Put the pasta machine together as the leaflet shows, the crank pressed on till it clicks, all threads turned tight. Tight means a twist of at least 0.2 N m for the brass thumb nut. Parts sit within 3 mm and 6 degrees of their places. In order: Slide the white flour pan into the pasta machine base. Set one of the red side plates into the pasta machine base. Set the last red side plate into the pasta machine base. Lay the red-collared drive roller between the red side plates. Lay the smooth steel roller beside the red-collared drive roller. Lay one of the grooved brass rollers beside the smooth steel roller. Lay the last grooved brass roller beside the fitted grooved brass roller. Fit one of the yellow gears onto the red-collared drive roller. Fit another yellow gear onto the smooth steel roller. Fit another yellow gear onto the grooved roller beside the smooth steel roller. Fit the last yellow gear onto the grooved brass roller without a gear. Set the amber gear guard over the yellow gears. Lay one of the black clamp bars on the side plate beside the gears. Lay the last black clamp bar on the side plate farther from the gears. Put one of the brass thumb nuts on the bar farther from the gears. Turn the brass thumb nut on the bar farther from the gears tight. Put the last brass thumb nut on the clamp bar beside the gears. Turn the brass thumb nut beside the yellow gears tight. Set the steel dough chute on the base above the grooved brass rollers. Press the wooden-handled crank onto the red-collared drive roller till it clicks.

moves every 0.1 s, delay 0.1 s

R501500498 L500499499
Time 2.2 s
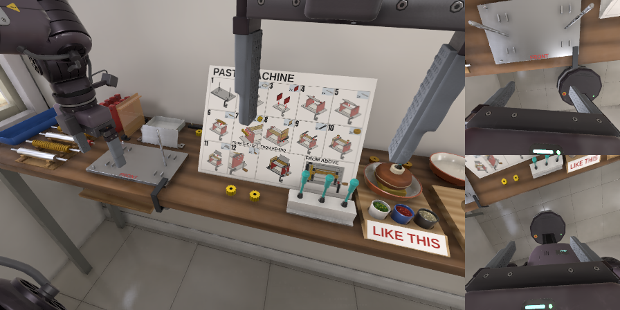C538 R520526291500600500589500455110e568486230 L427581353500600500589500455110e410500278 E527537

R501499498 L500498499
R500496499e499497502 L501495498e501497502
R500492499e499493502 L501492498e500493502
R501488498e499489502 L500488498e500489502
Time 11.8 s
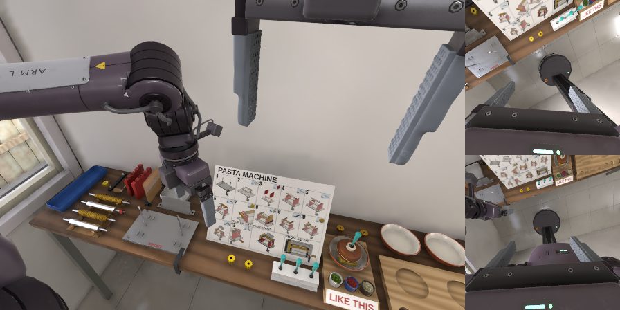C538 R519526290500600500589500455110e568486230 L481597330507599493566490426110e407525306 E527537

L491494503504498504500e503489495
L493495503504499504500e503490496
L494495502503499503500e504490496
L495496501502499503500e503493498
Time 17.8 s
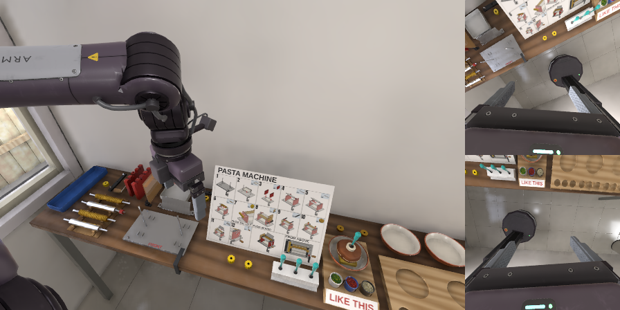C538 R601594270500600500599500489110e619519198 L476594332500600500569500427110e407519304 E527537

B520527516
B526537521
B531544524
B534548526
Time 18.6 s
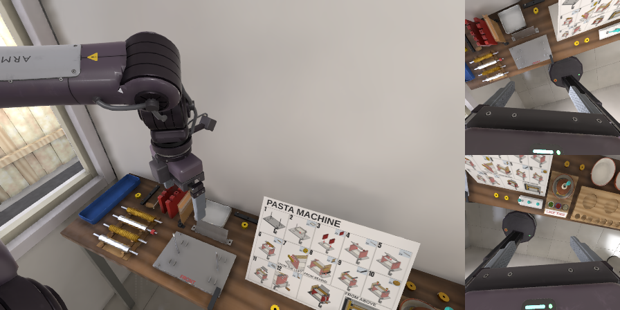C538 R601594269500600500599500489110e620519197 L476594331500600500569500427110e407519302 E527537

B526537521
R502500497500500500500 B521530517
B515520512
B508510506
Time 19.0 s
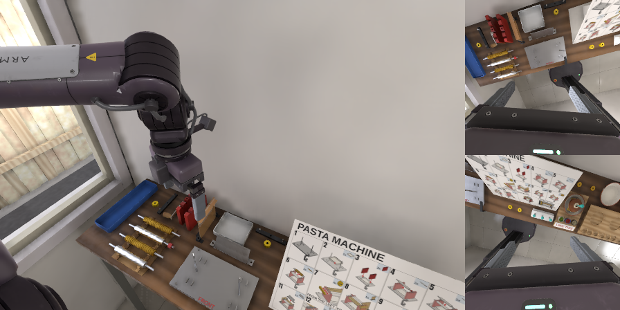C538 R601594269500600500599500489110e621519194 L476594331500600499569499427110e409519300 E527537

hold
hold
R501499496
hold
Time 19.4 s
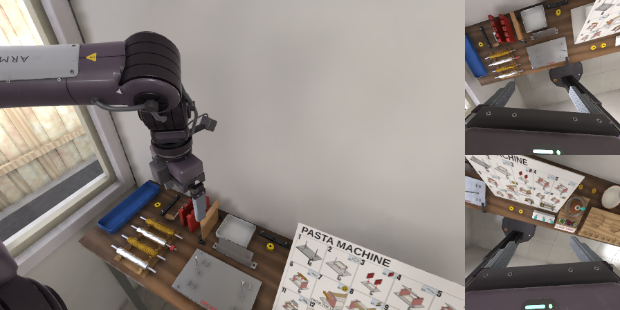C537 R601594269500600500599500489110e619519198 L476593332500600500569500427110e407519304 E527537

hold
hold
hold
hold
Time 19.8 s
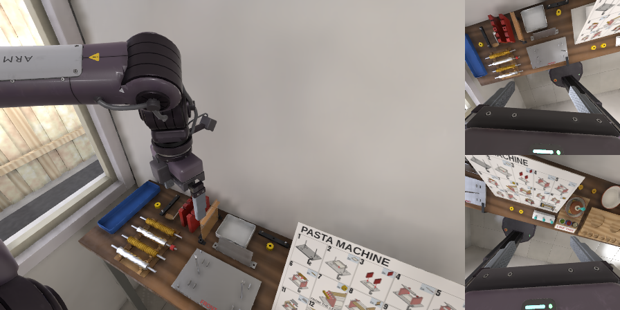C538 R601594270500600500599500489110e620519198 L476594332500600499569500427110e408519303 E527537

hold
hold
E489510
E464534
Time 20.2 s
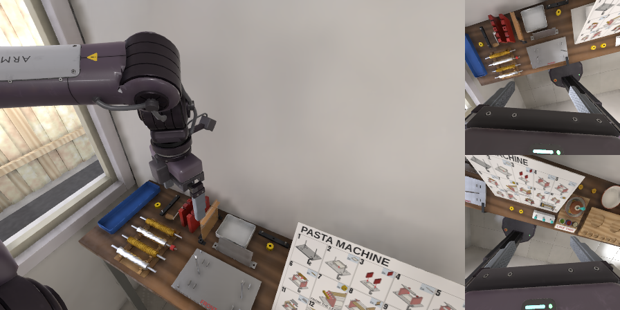C538 R600594271500600500599500490110e620519200 L475593332500600500569500428110e407519303 E526538

E434563
E412584
E411585
E431565
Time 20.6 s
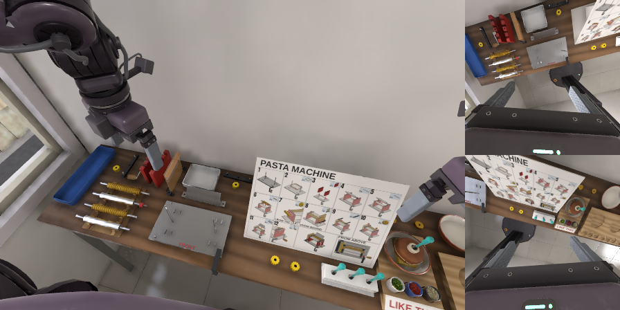C556 R582588303500600500598500522110e623513242 L443588321500600500589500454110e389513271 E508556

hold
hold
hold
hold
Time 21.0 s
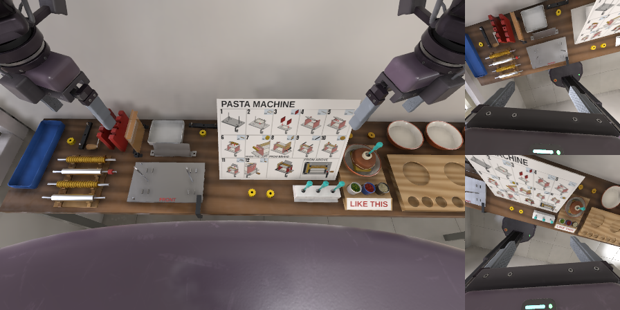C563 R572586316500600500594500535110e621511260 L432586314500600500594500466110e384511258 E500563

hold
hold
hold
L502510504501499500460
L505522510502498500460
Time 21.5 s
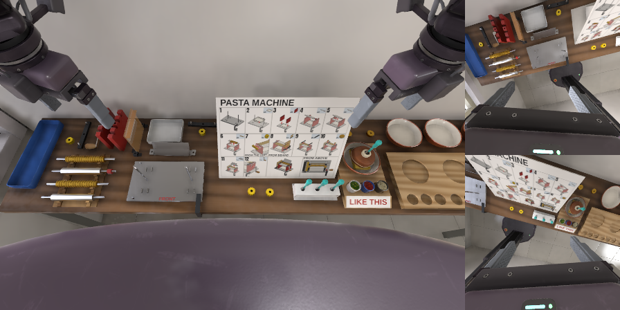C563 R572586316500600500594500535110e621511260 L432586314500600500594500467110e384511259 E500563

L507533517502496500460
R500500500 L510541522503495499460
L511546524504495499460
L511546524504495499460e506521532
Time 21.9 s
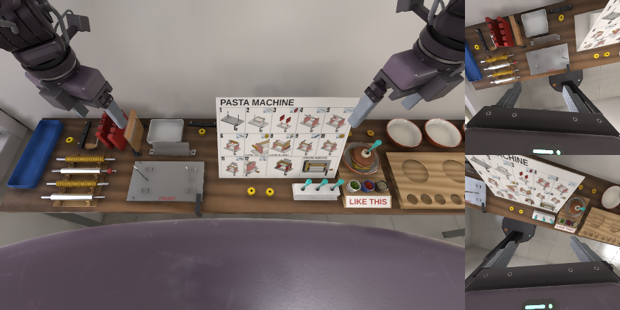C563 R572586316500600500594500535110e621511260 L436602323501600503596500473070e387515269 E500563

L511546523504495499460e505530533
L510546522504495499473e506535531
L510546523504495500500e508533529
L511546524504494499500e511534528
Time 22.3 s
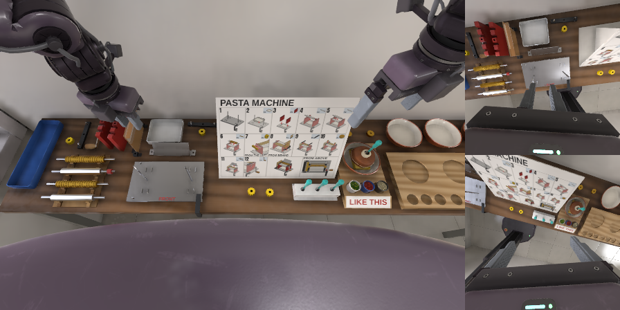C563 R572586316500600500594500535110e621511260 L440623333501600508598501480022e390528283 E500563

L511546524504495499500e514530526
L510546524504495500500e519527526
L511546524504495500500e517532522
L511546524504495499500e519534521
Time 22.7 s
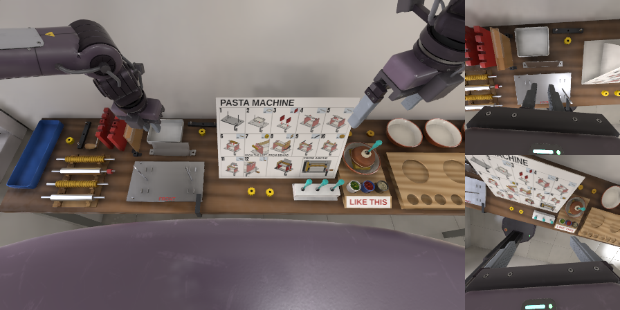C563 R572586315500600500594500535110e621511260 L445644345500599513599501488022e396542293 E500563

L510546523504495499500e522529519
L510546524504495499500e525528518
L510545524504495499500e528530517
L510541522504495500500e529530514
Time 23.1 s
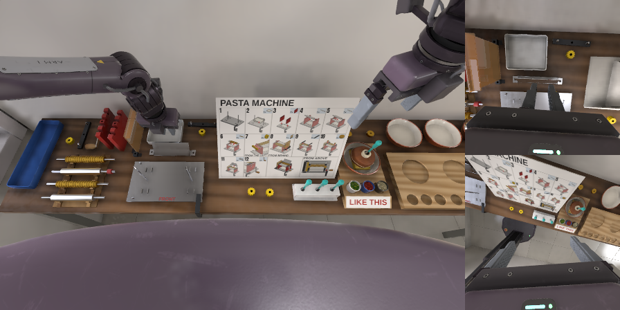C563 R572585315500600500594500535110e621511260 L449665355500598518600500496022e407554301 E500563

L506532515503497500500e524523510
L503522509
L501510504
hold
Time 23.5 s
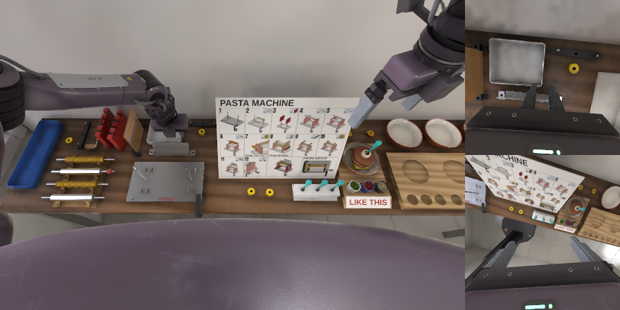C563 R572586315500600500594500535110e621511259 L452678361500598520600500500022e413562304 E500563

hold
L499499499
hold
hold
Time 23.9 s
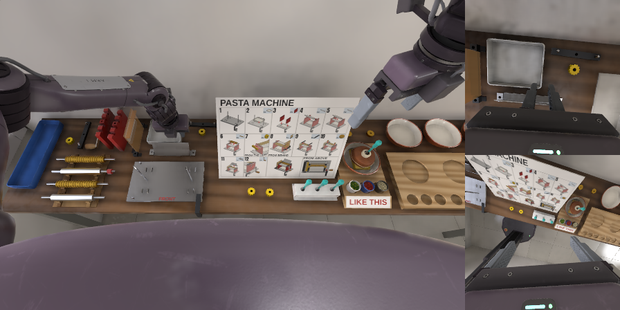C563 R572586315500600500594500535110e621511260 L452679362500598521600500500022e414562304 E500563

L498500499
L497500500
hold
hold
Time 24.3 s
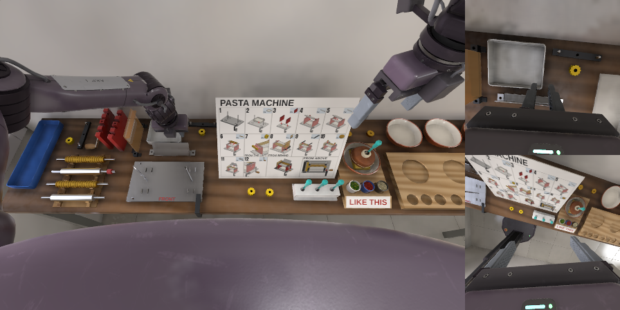C563 R572586315500600500594500535110e621511260 L451679362500598521600500500022e413562304 E500563

L500499498
hold
L500503500
L500511501
L500517501
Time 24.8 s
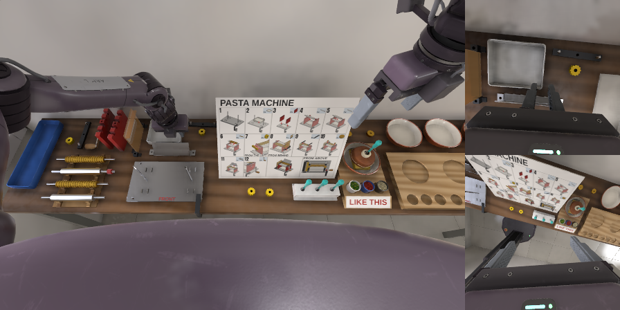C563 R572586315500600500594500535110e621511260 L451679362500598521600500500022e414563304 E500563

L499517502
L500514502
L499511502
L500508500
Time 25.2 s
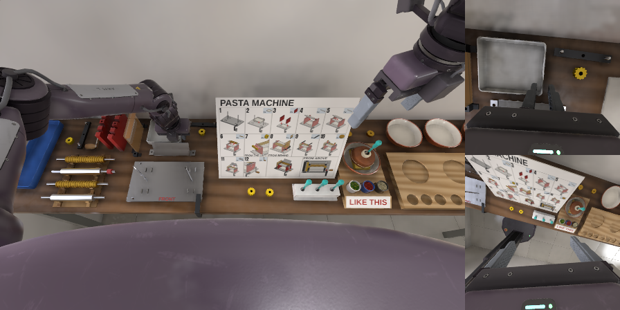C563 R572586315500600500594500535110e621511260 L451687363500598520600500500022e418569304 E500563

hold
L499500499
L499499499501500500494
hold
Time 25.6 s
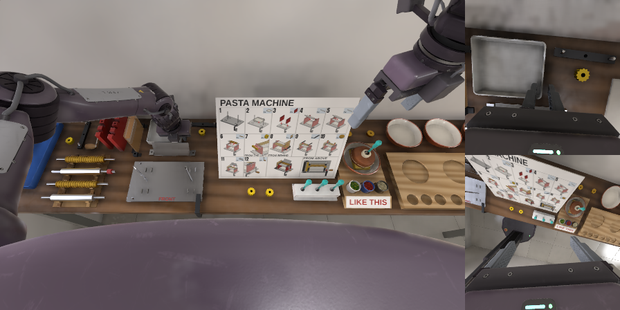C563 R572586315500600500594500535110e621511260 L451689364500598521600500500022e419570304 E500563

hold
hold
hold
L499499499500500500494
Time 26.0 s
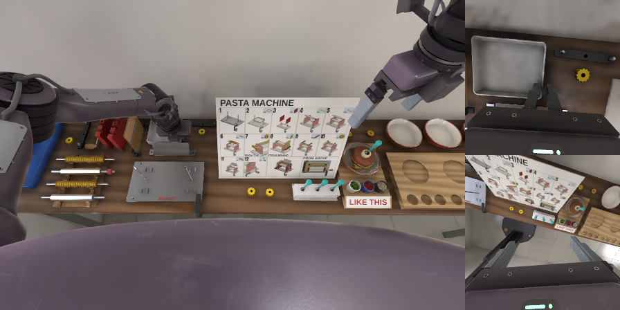C563 R572586315500600500594500535110e621511260 L452689364500598521600500500016e419570304 E500563

hold
L499499499500500500497
hold
L500499499500500500497
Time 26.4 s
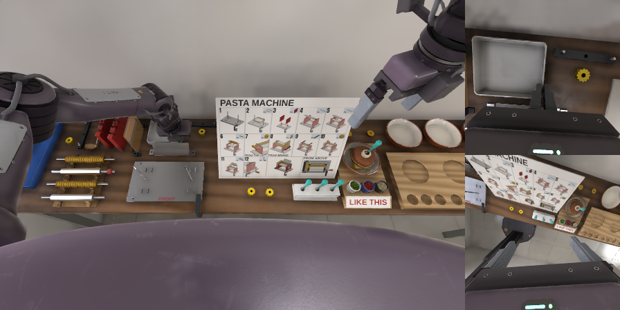C563 R572586315500600500594500535110e621511260 L451689364500598521600500500003e419570304 E500563

hold
L500492499
L499484499
L499475499e493484502
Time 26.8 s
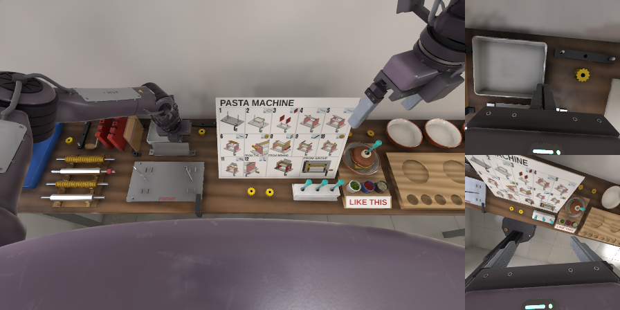C563 R572586315500600500594500535110e621511260 L451687364500598521600500500002e417568304 E500563

L500469497500500499504e490479501
L504463491e486477498
L509459483e487476498
L511461474
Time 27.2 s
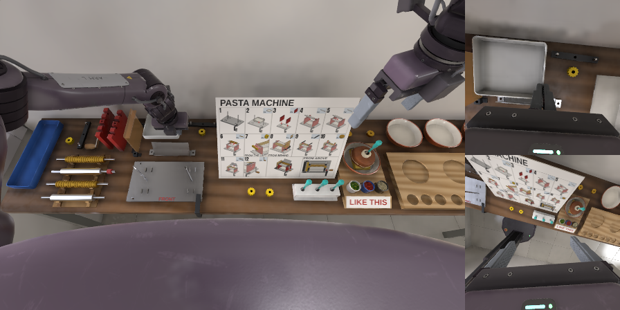C563 R572586315500600500594500535110e621511259 L452675362501598521600499500002e412560303 E500563

L512465467
L510473460
L508480456
L506484453e486491491
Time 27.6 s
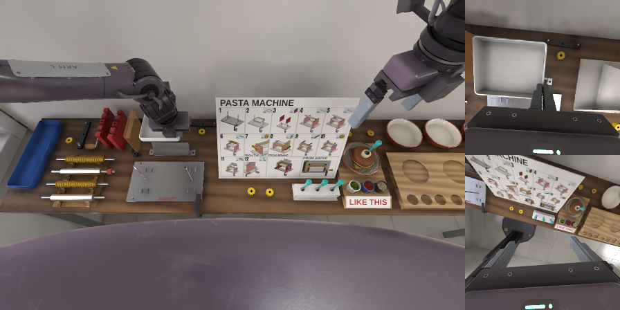C563 R572586315500600500594500535110e621511260 L458659346500598521600500500002e402551298 E500563

L505485452
L505486452
L505487453
L505494456e497498498
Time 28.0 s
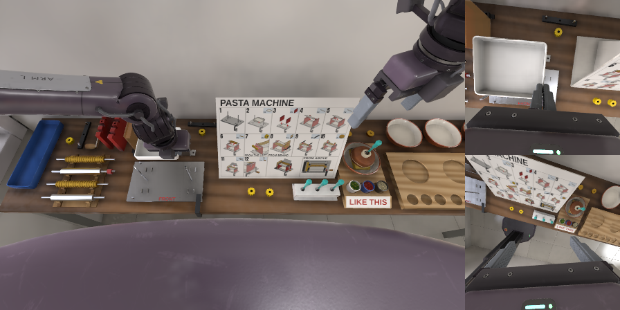C563 R572586315500600500594500535110e621511260 L461652326501598521600499500002e396549294 E500563

L505504461e499508499
L503519475e500522498
L501534490e504526500
L499541498e504531498
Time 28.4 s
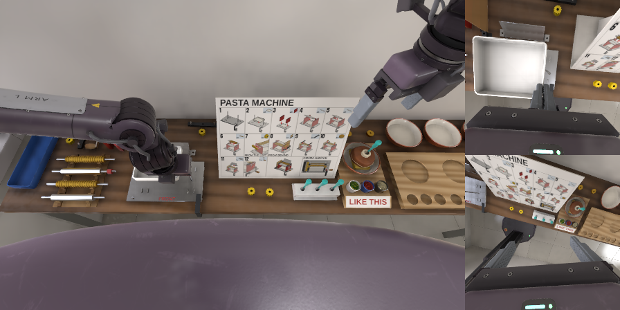C563 R572586316500600500594500535110e621511261 L462657312500598521600500500002e396556294 E500563

L499539500e503531495
L499533499e505523497
L499526499e506514500
L500520499e507510502
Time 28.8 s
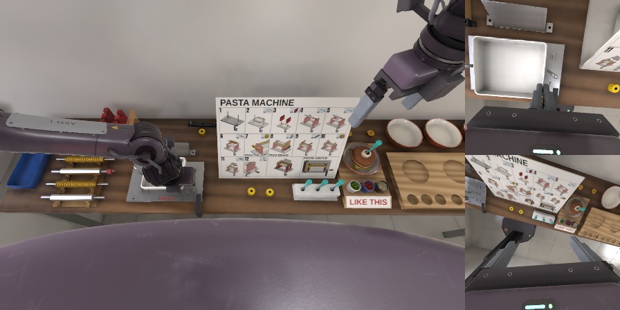C563 R572586316500600500594500535110e621511260 L463674312500598521600500500002e398566292 E500563

L500516499
L500509499
hold
L499500498500499501500
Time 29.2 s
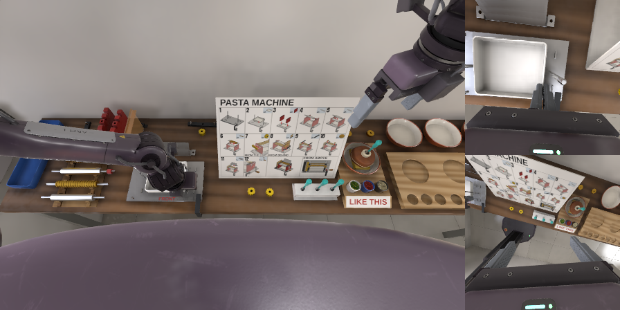C563 R572586316500600500594500535110e621511260 L462680312501598521600499500002e399568293 E500563

hold
L500499499
hold
L500501500501501500500
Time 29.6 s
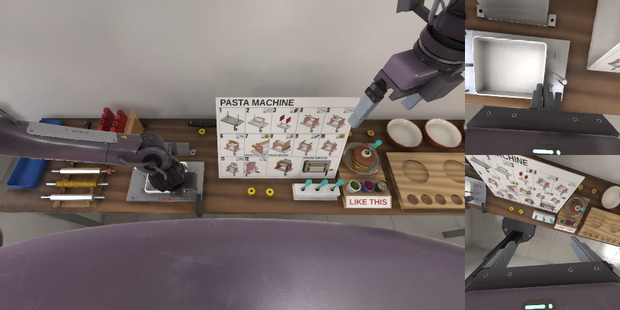C563 R572586316500600500594500535110e621511260 L462680312500598521600500501002e400568293 E500563

L499503499e497505496
L499504499502500500500e496509493
L499504499e497507495
L499504499502500500500e498504497
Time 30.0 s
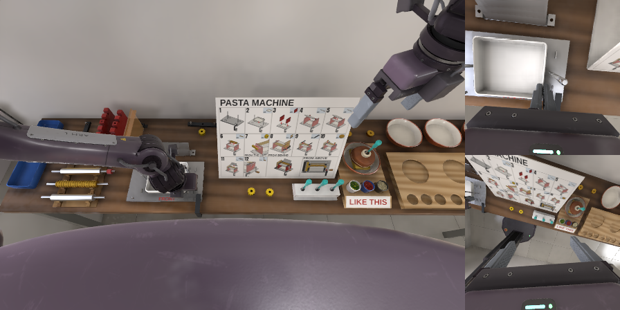C563 R572586316500600500594500535110e621511260 L462681312500597523600500500002e398571291 E500563

L499504500
L499504500501500500500
L500504499
L500504499
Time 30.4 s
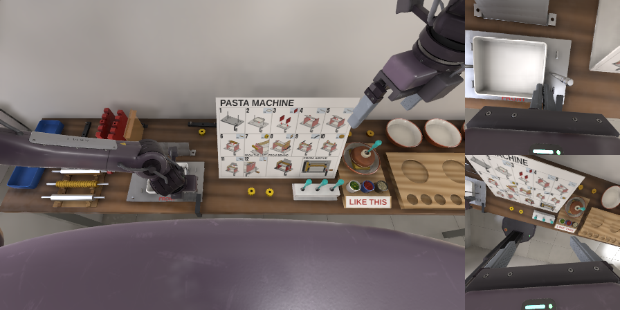C563 R572586316500600500594500535110e621511260 L462684312500597524600500500002e398573290 E500563

L500504499
L500504498
L499504498
L499503499
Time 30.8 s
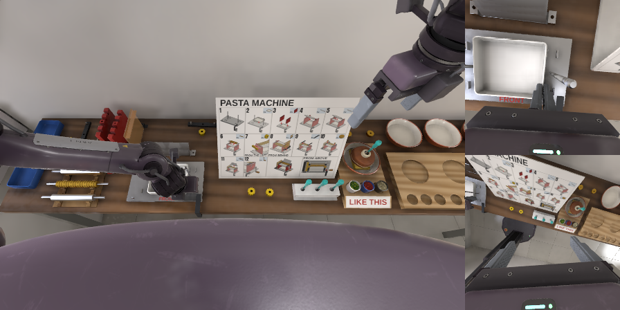C563 R572586316500600500594500535110e621511260 L462686312500597524600500500002e399574290 E500563

L499499499
hold
hold
hold
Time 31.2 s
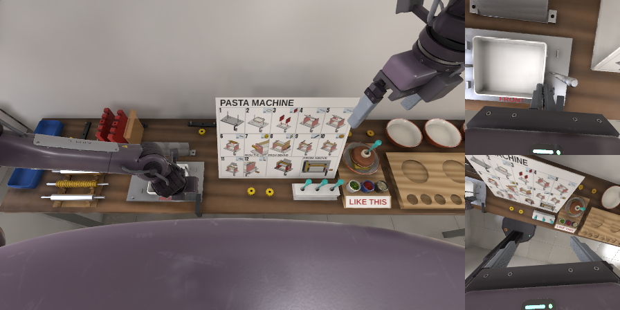C563 R572586316500600500594500535110e621511260 L462685312500597524600500500002e399574290 E500563

hold
hold
L499500500
L498500502
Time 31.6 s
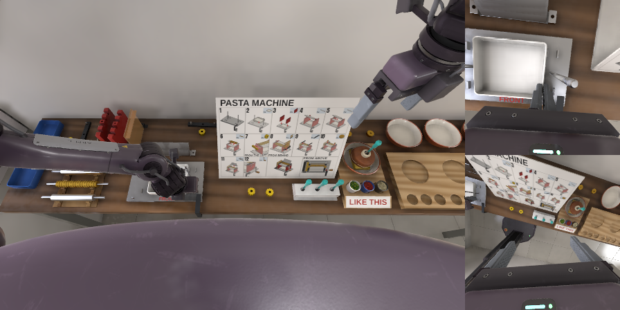C563 R572586316500600500594500535110e621511260 L462685312500597524600500500002e399574290 E500563

L499500500
L499500497
L500500494
L501500497
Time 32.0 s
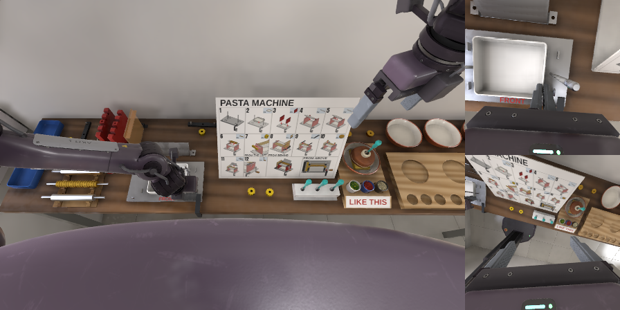C563 R572586316500600500594500535110e621511260 L462686312500597524600500500002e398574290 E500563

L502500501
L502500502
L498500501
L496501500
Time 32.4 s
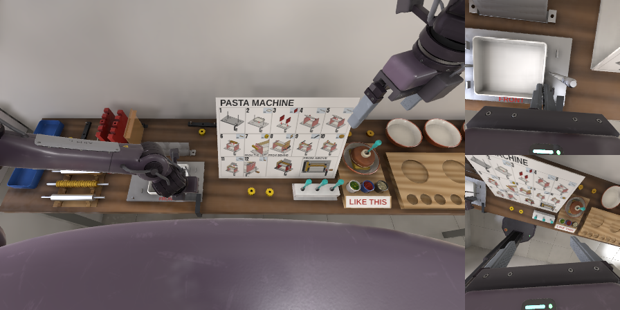C563 R572586316500600500594500535110e621511260 L463686312500597524600500500002e399574290 E500563

L498501498
L501501497
L502501496
L500502498
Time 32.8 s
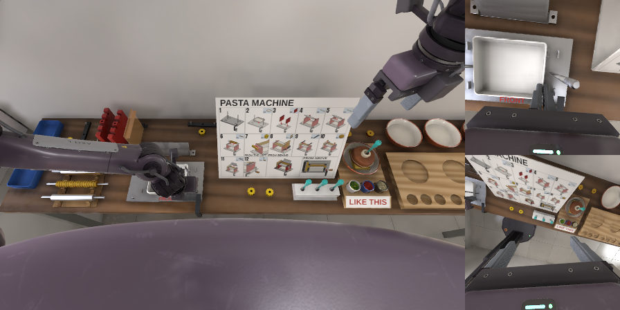C563 R572586316500600500594500535110e621511260 L462686312500597524600500500002e399574290 E500563

L499502500
hold
hold
hold
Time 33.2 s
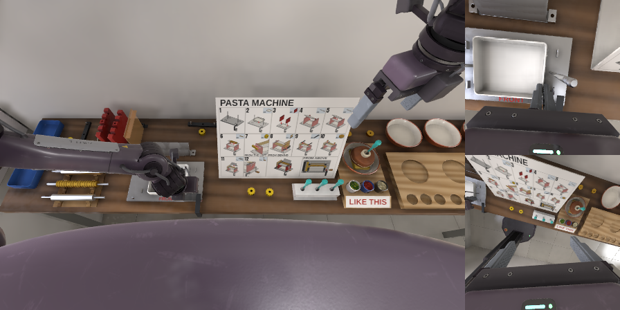C563 R572586316500600500594500535110e621511261 L462686312500597524600500500002e399574290 E500563

L499496500
L500489500
L500485500
L499486499e496492501
L499491499e499493503
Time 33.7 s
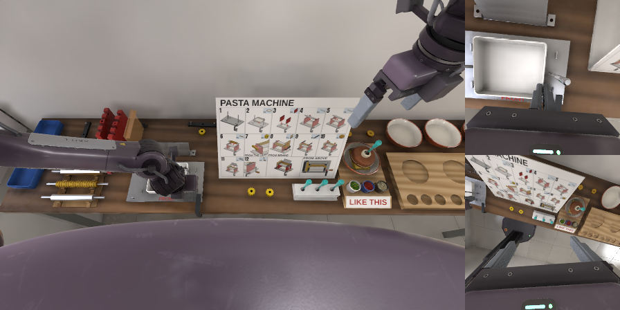C563 R572586316500600500594500535110e621511260 L462681312500597524600500500002e397572289 E500563

hold
hold
hold
L500501499
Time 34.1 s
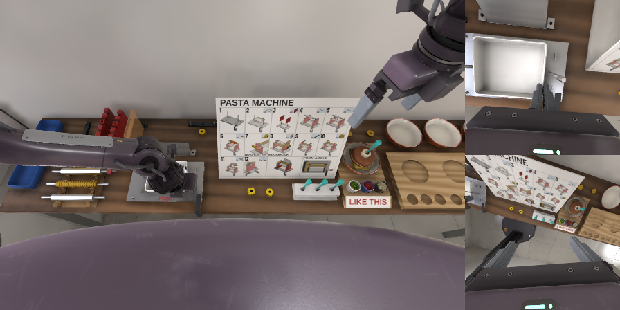C563 R572586316500600500594500535110e621511260 L462680313500597524600500500002e397571290 E500563

L500503498
L499504498499500500500
L499505498
L500505498499500500500
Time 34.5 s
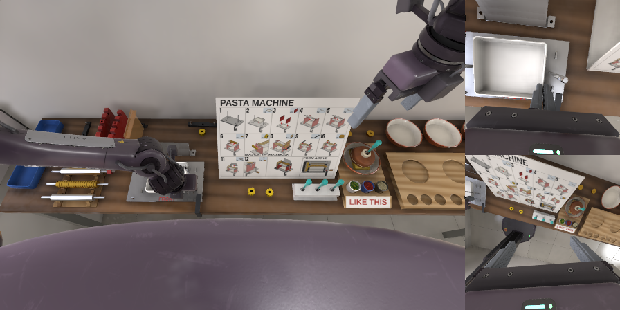C563 R572586316500600500594500535110e621511260 L462681312500597523600500500002e398572290 E500563

L500505498
L499505499
L499505499
L500505499
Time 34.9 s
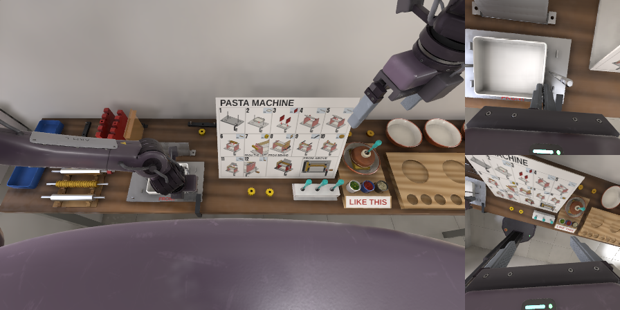C563 R572586316500600500594500535110e621511260 L462684312500597522600500500002e398573290 E500563

L500505499
L499503499
hold
hold
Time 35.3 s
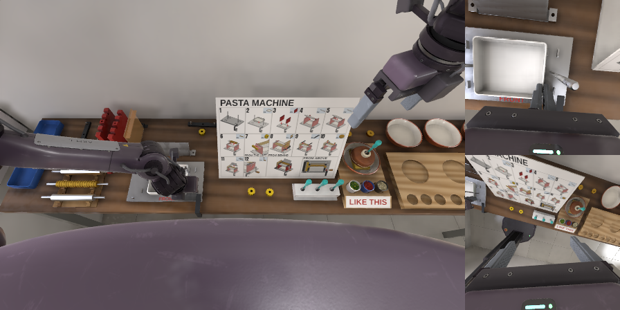C563 R572586316500600500594500535110e621511260 L462686312500597522600500500002e399574290 E500563

L499501499500500500512
hold
hold
hold
hold
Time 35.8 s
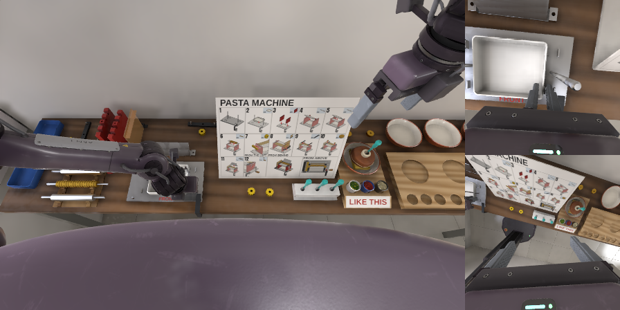C563 R572586316500600500594500535110e621511260 L462686312500597522600500500014e399574290 E500563

hold
L500494499
L500485499
L496479502500500500509
L490477505501500500500e490485497
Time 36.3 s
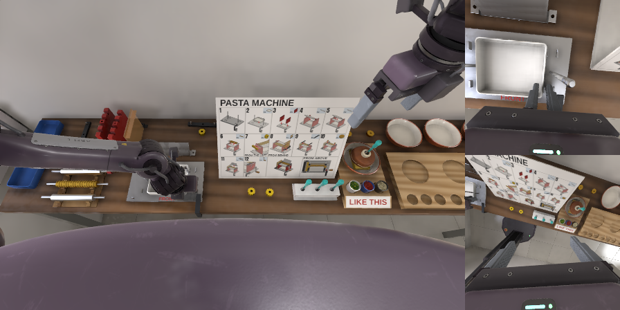C563 R572586316500600500594500535110e621511260 L462682312500597522600500500014e397571289 E500563

L480478511502500500500e484481492
L468481519504500500500e478480483
L461483524504500500500
L458484526504500500500
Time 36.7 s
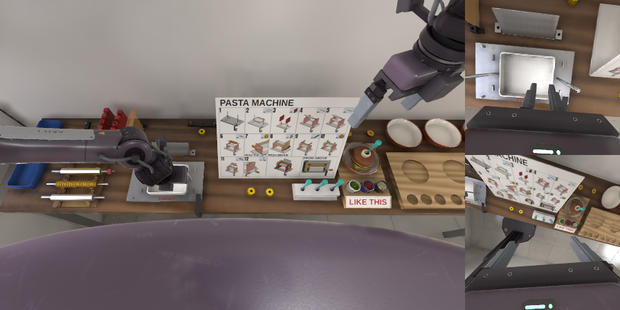C563 R572586316500600500594500535110e621511260 L451673319500596526600500500023e388563282 E500563

L458483526505500500500
L458483526505500500500
L459483526505500500500
L459482526505500500500e489487481
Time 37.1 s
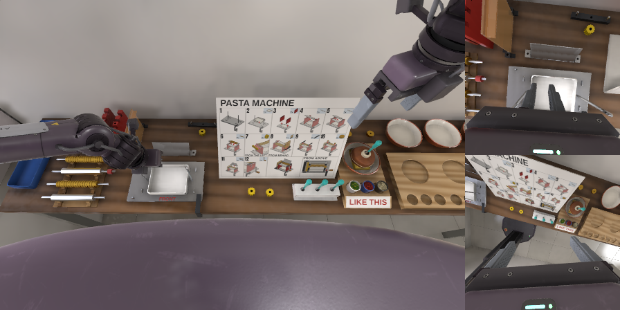C563 R572586316500600500594500535110e621511260 L433666331500594533600500500023e380557271 E500563

L459483525505500500500
L459483526505500500500
L458483525504500500500
L459482526505499500500
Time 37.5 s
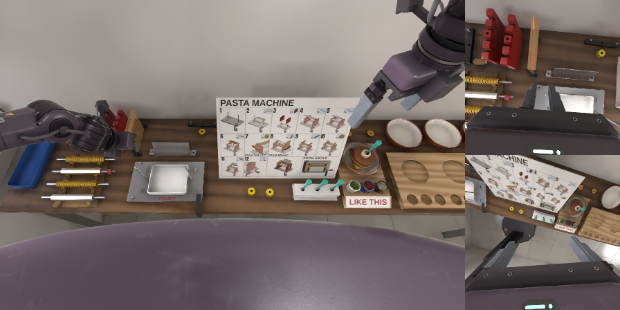C563 R572586316500600500594500535110e621511260 L414658343500592539600500500023e376553263 E500563

L459483526505499500500
L459482526505500500500
L459483525505500500500
L460486525505500500500
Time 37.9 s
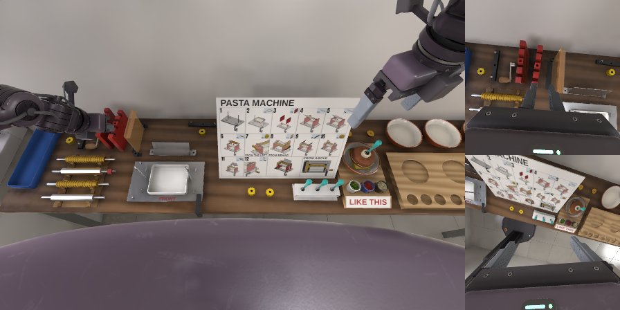C563 R572586316500600500594500535110e621511260 L396651354500589546600499500023e375552259 E500563

L468502520504500500500e504501513
L482525511e507506519
L493534506501500501500e509510522
L499528504
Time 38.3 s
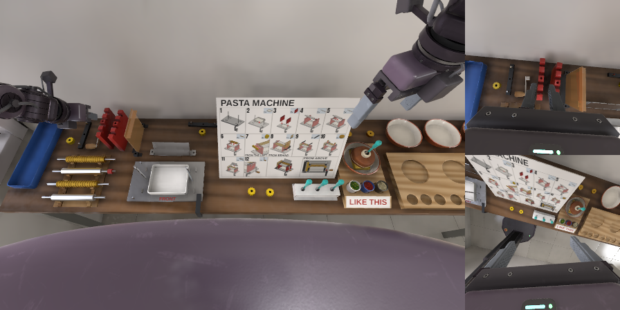C563 R572586316500600500594500535110e621511260 L384656362501587550600499500023e377554266 E500563

L501515503
L502506500
hold
hold
